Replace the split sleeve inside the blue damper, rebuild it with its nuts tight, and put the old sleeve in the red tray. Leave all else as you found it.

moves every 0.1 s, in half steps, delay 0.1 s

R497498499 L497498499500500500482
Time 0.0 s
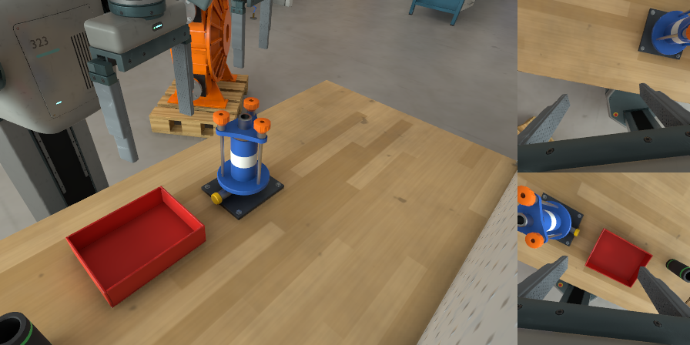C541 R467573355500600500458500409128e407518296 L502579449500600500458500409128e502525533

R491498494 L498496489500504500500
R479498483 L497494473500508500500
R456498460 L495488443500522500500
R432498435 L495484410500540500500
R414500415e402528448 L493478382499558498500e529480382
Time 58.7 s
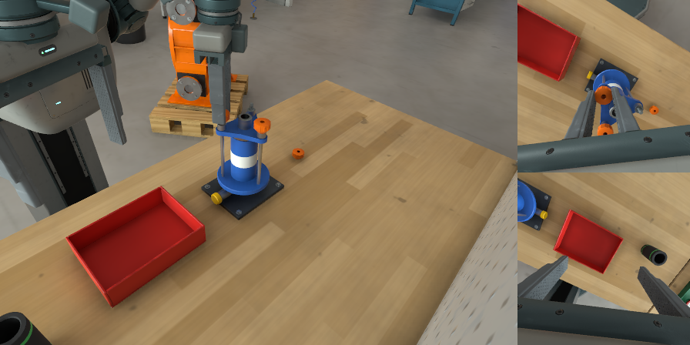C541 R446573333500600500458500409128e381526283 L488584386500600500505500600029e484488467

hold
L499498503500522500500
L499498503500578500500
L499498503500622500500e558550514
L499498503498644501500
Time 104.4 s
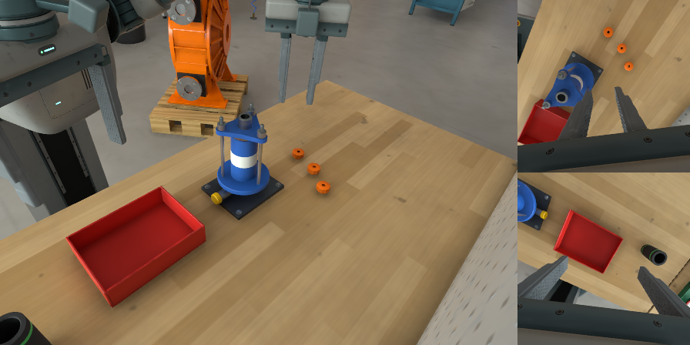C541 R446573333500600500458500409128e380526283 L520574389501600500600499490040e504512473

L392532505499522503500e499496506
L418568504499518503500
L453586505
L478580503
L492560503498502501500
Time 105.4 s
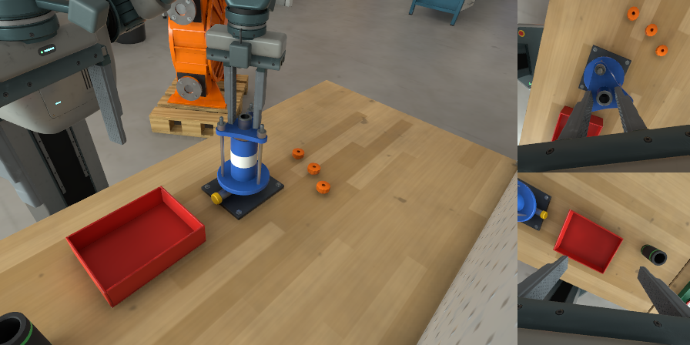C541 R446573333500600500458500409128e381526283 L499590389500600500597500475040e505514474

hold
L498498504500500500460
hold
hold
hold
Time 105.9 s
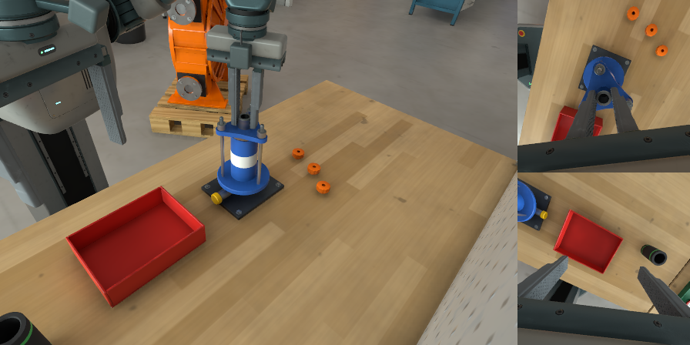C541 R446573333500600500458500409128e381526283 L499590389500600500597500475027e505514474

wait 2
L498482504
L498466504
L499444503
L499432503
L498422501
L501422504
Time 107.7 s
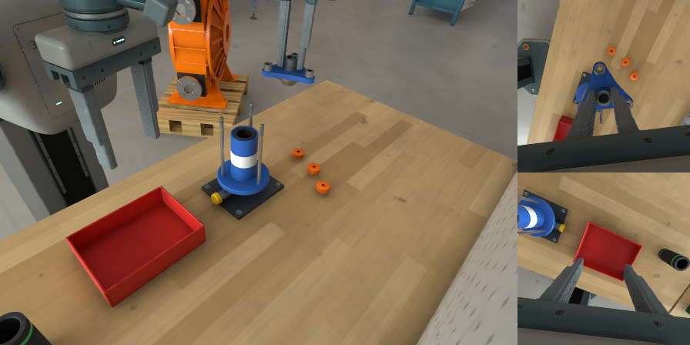C541 R460575348499600500450500414074e399520291 L523566409499600500597500475027e504510491

R592510602502518499500 L596498582e512526543
R594510601502518499500 L595498581e511526534
R594510601501518497500 L597498580e510526529
R593510599501518497500 L590498577e510524522
R590510598501518497500 L575498565e507520514
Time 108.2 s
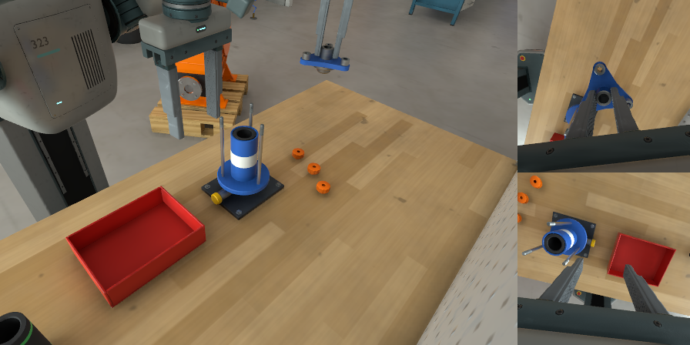C541 R481577370499600500438499422074e423515309 L544567426499600500597501475027e507515501

R586510592501518497500 L553498546e506514506
R568508572 L528496524
R548504550
R524500525
hold
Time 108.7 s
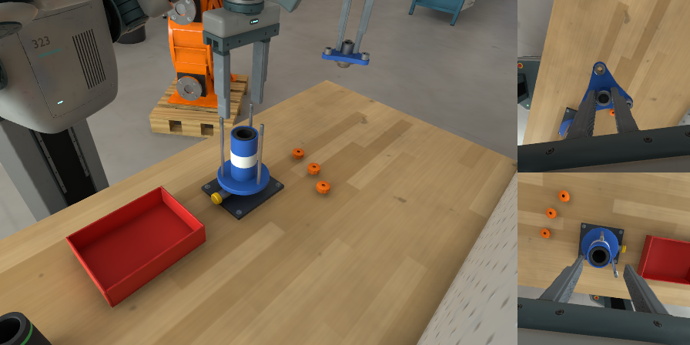C541 R498580388499600499430499429074e439515327 L556568436499600500597500475027e508518505

R499498503
hold
hold
hold
hold
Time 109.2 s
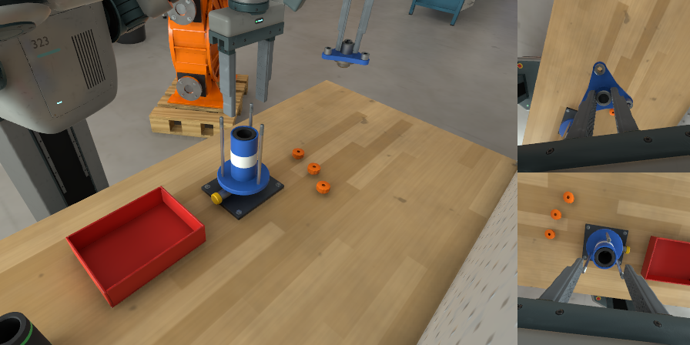C541 R499580390500600500430500428074e440515328 L555567436500600500597500475027e508518504

R495498496 L493492497
R494496494 L492492496
L492492496
hold
hold
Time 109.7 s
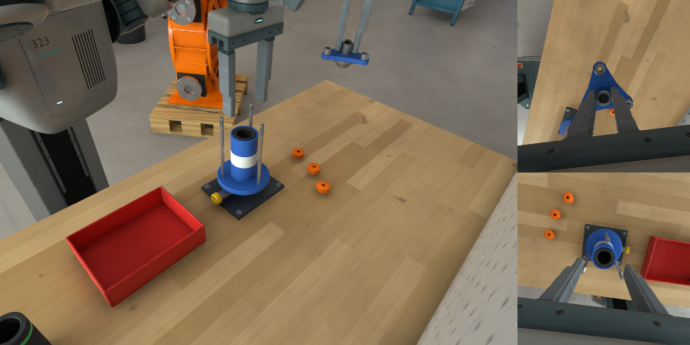C541 R499580389500600500430500428074e440515328 L555567435500600500597500475027e507518504

hold
R496514501500502500500
R494532499
R494564499
R496586498 L496494498
R497596499e519550489
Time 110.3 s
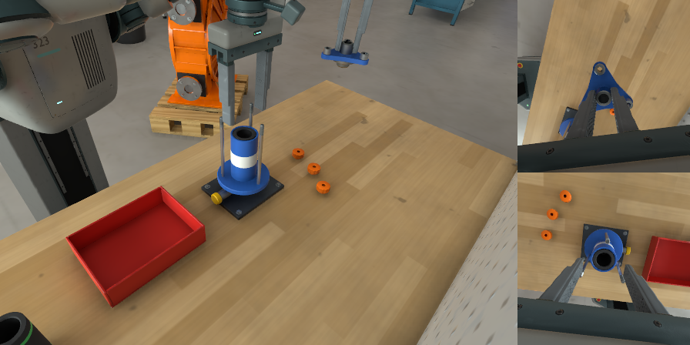C541 R499586389500600500430500429074e441517327 L555567435500600500597500475027e507518504

R497590499e516542492
R497568499e514534496
R494546499
R496524501
hold
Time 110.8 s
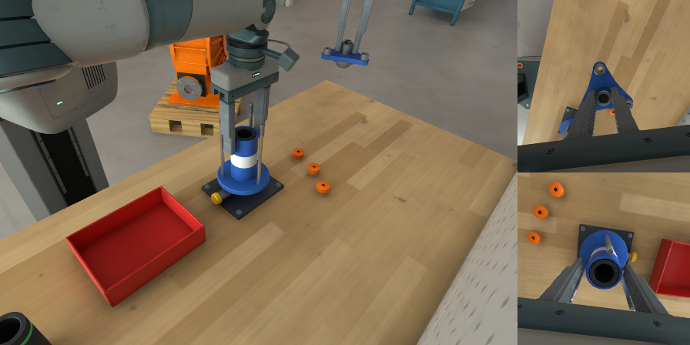C541 R499603389500600500430500429074e444525325 L555567435500600500597500475027e507518504

R497502499
hold
R496498498500500500460
R496498498500500500460
R496498498500500500460
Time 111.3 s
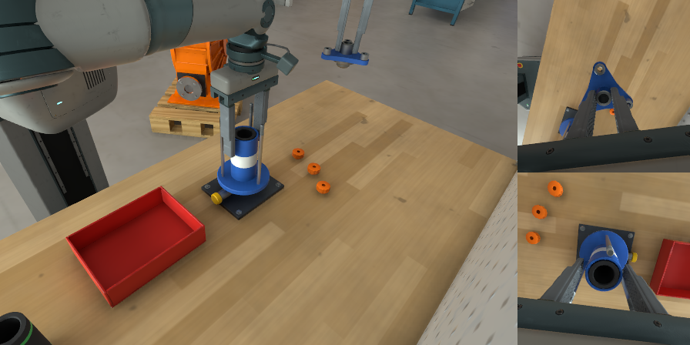C541 R499603389500600500430500429058e444526325 L555567435500600500597500475027e507518504

R497498499500500500490
R497498499500500500490
R497498499500500500490
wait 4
R497480499
R497460499
R497426499
R494398499
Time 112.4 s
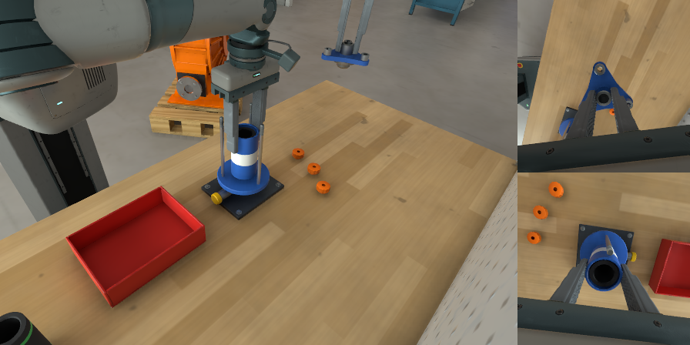C541 R499601389499600500430499429058e444526325 L555568435500600500597500475027e507518504

R496378501
R494374499e481444518
R497374499e481446522
R497376499e480446523
R497376495e483452526
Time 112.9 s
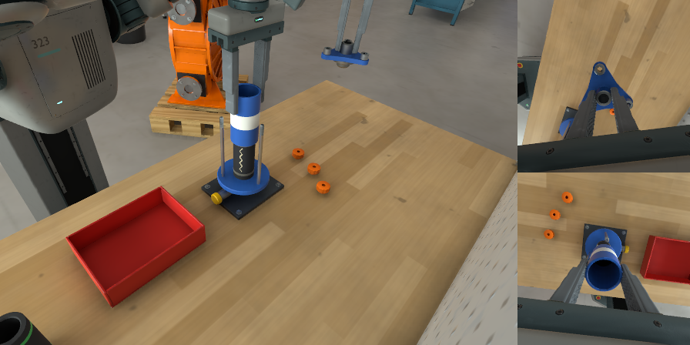C541 R499577389500600500430500429058e440515328 L555567435500600500597500475027e507518504

R496376483e481454522
R498386453e476466504
R497404417e469478482
R496446387e467500455
R498488371e466520439
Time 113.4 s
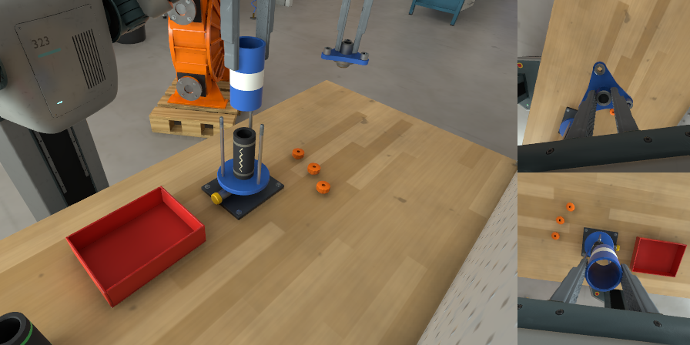C541 R499554381500600500430500429058e435505330 L555567435500600500597500475027e507518504

R497534374e472540430
R500568385e478554428
R497594406e483562432
R496610423e486568437
R496622440e492570445
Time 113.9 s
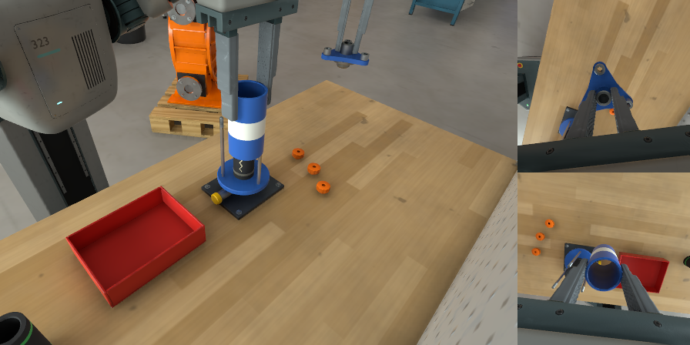C541 R500565356500600500430500429058e428513315 L555567435500600500597500475027e507518504

R496628455e498572453
R497632466e502572460
R496634476e507574467
R496632483e508572473
R496628491e511570481
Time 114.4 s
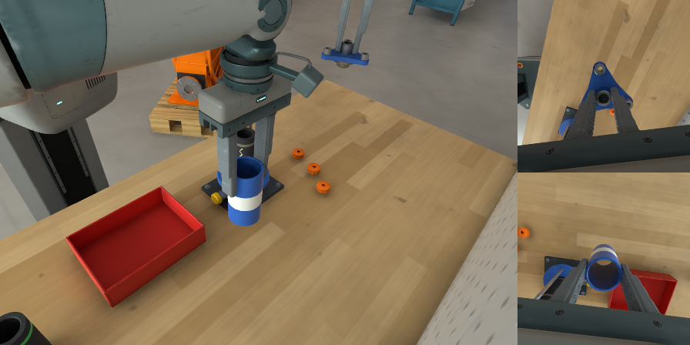C541 R500594347500600500429500429058e426527305 L555567435500600500597500475027e507518504

R495606496e511558488
R496580501e513546494
R497550502e509534496
R497532502e509524499
R496516501e504514499
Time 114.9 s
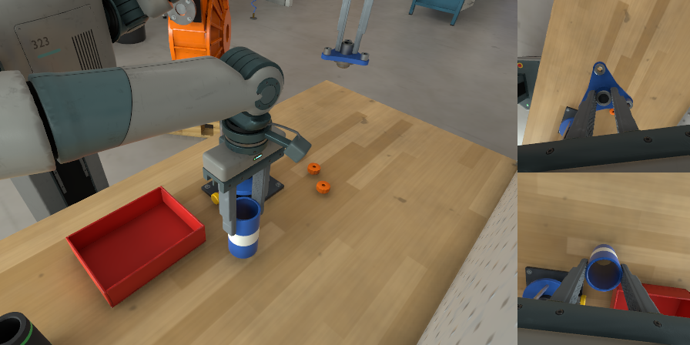C541 R500614347500600500430500429058e428539301 L555567435500600500597500475027e507518504

Re504504502
hold
hold
hold
R497494499
hold
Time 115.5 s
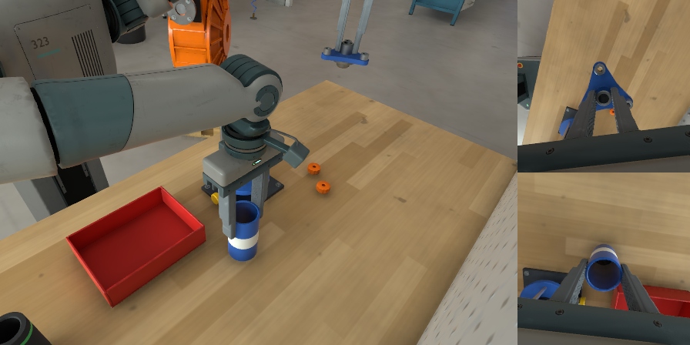C541 R500616347500600500430500429058e428540301 L555567435500600500597500475027e507518504

hold
hold
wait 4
R496498501500500500520
hold
hold
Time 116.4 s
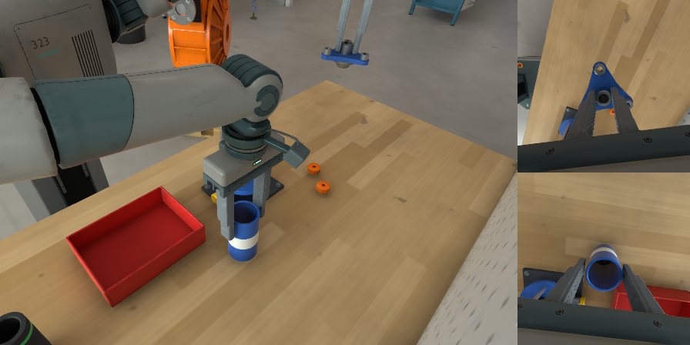C541 R500616346500600500430500429077e428540301 L555567435500600500597500475027e507518504

hold
R497496499
R498482501
R498460501
R498428501
R497402507500500500486
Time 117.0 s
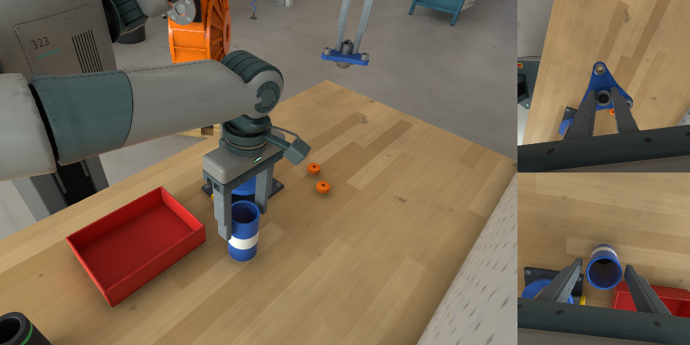C541 R500614347500600500430500429078e428539301 L555567435500600500597500475027e507518504

R497380521
R495374539e506434534
R495374557
R496382573
R496392587
